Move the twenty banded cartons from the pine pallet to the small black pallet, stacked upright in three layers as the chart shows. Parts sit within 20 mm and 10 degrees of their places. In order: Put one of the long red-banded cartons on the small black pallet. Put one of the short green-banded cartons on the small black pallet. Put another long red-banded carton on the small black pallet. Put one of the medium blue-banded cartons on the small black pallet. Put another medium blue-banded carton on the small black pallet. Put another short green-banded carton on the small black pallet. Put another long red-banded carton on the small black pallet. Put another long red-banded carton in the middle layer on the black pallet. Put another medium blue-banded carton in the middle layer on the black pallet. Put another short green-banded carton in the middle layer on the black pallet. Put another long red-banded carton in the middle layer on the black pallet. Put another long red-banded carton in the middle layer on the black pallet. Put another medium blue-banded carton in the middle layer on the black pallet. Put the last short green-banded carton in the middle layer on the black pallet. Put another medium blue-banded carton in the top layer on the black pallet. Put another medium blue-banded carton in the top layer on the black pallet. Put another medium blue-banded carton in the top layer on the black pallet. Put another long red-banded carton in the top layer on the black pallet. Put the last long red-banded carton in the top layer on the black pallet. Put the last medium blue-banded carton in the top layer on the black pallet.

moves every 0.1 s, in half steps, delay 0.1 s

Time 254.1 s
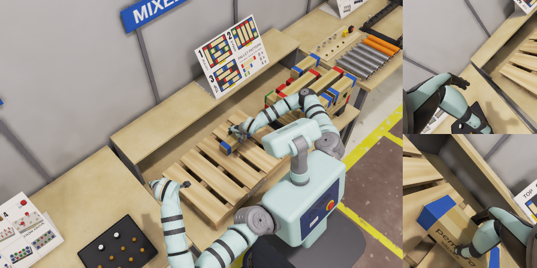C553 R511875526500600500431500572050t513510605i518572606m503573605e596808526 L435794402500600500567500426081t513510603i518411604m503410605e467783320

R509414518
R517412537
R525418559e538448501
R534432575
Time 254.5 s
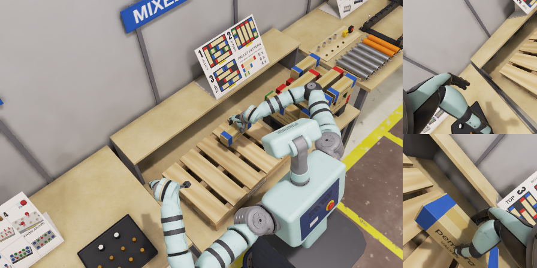C553 R515857536500600500431500572050t513509605i518572605m504572605e603797527 L436794401500600500567500426081t513510603i518411604m503410605e467783319

R542442583500502500500
R545450585
R551454583500502500500
R556456581
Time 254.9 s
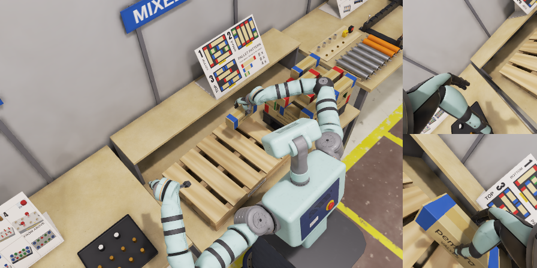C553 R524848552500600500431500573050t513509605i518572605m504572605e614792526 L436794402500600500567500426081t513510603i518411604m503410605e467783320

R560456578501502498500
R564456574501504498500
R566458570
R570458566502502501500
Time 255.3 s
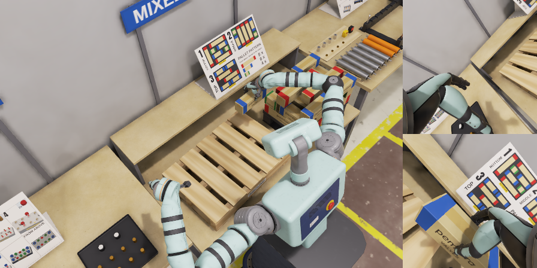C553 R538840569501600500433501574050t513509605i518572605m504572605e623789523 L436794402500600500567500426081t513510603i518411604m503410605e467783320

R576456564
R577456560500502500500
R580458555500504500500e523484489
R584458550
